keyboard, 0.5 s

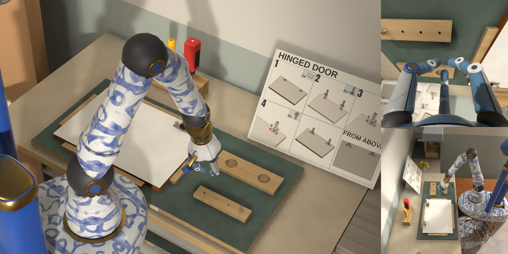R 110 1322 1256, 20 97 16, -48 -5 88, 18, tips 0 -17 146, 15 8 147, -15 9 146. Base. Camera 1411, 3 68 73, 100 -4 0

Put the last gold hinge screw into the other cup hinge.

> d67 f15 s83 k7 j9
